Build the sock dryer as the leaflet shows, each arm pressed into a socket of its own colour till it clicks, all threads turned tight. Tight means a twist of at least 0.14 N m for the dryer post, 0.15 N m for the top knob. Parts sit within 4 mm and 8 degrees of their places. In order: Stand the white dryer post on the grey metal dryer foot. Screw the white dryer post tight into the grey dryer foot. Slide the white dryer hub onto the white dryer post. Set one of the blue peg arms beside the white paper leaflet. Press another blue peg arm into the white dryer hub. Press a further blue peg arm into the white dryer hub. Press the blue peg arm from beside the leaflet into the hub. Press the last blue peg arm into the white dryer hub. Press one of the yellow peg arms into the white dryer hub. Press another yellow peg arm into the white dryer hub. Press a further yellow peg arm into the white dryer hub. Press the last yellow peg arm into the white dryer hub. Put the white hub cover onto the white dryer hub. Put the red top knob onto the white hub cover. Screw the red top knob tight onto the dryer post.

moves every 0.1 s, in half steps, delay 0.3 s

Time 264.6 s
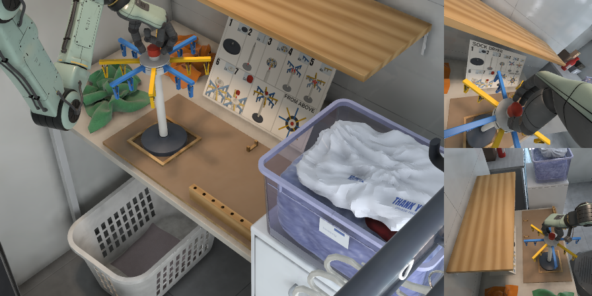C543 R440772643500600500600500503041t519525649i531585650m508586650r487549572e388764571

R500500500500438500500
R500500498500422500500r500500501
R500500498502418500500
R500500500502420502500
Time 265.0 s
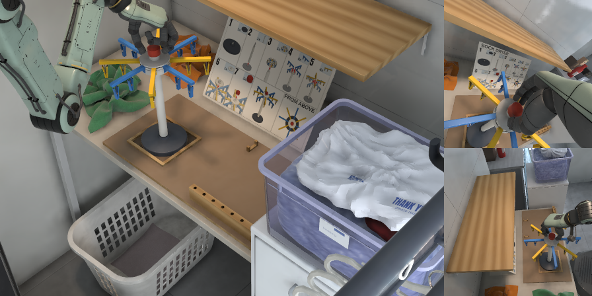C543 R440772644500600500598500519041t519526649i530586650m508586650r487548579e388765568

R500500500502420502500
R500500500502420500500
R500500500502420500500t500504500i500495500m500497500
R502500500500418500500t500506500i500493500m500495500
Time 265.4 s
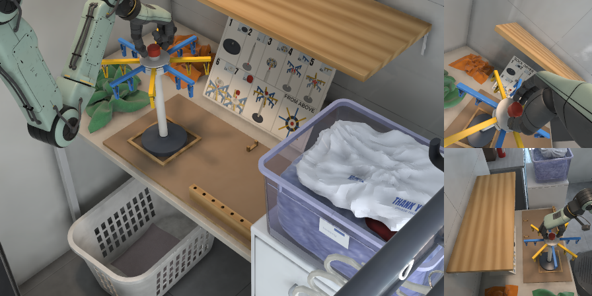C543 R440772643500600499570501571041t519526649i530586650m508586650r487548580e389767560

R502500500500414502500i500493500
R502500500500410502500t500505500i500493500m500495500
R502498500500418502500t500500499i500493499m500495500
R502498500500440502500i500498499m500495500
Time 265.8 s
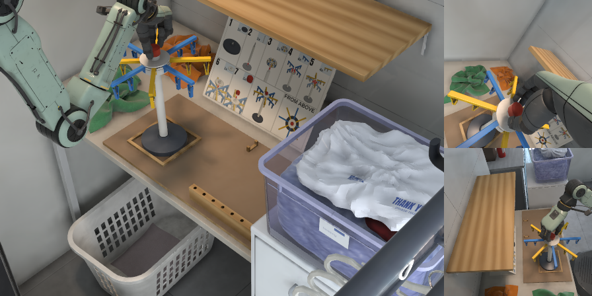C543 R440772644501600500515500599035t519529649i530582650m508584650r487548580e395766561

R502498500500470502500t499503499i500497499m500499500
R500498500500506502500t500512498i499494499m500498499r500501498
R500498500500540500500t500519496i499490498m500495498r500500496
R498498498500568500500t501522495i498488497m499492497
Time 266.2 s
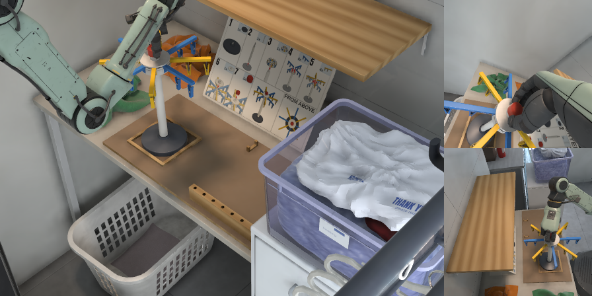C543 R440772644500600500458500591029t520529649i531577650m508579650r487548580e405762568

R498500500500584500500r500500496
R500498502500586500500m499491496r500500497
R500498500500584498500t503520495r500500497
R500498500500582498500r500500497
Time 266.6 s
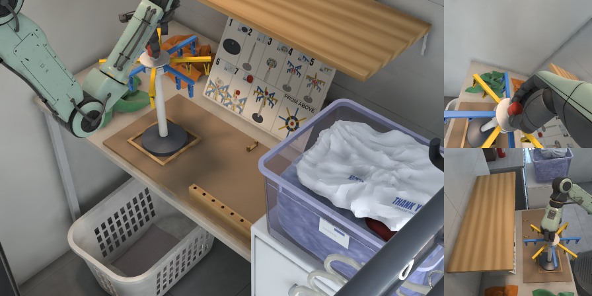C543 R440772643500600500483500598027t519532649i531576651m508579650r487548576e401764564

R500498500500580498500
R500498500500580500500i498488496m500492497r500501497
R500498500498580500500
R500498500498580498500t504520494r500501497
